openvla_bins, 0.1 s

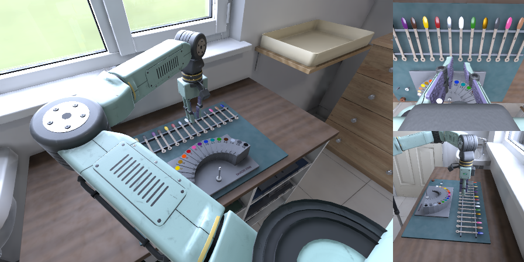R -7 -60 670, 4 72 69, 86 -38 34, 23. Base. Camera 546, -3 -71 -70

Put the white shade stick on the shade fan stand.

126 132 141 128 128 128 29 128 128 128
